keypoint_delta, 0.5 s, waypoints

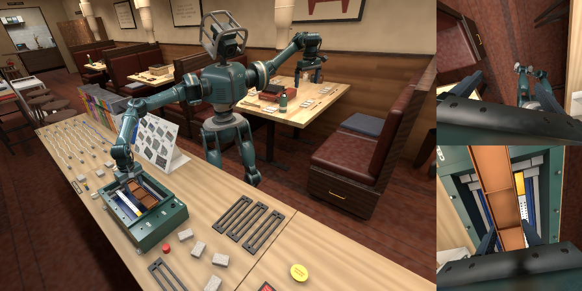R -447 670 733, 0 100 0, -68 0 -73, 52. L 434 382 1140, 0 100 0, -95 0 -32, 110. Base. Camera 814, -5 54 84, 100 9 0

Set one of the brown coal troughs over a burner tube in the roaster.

R449505492492499492502499506 L500500500
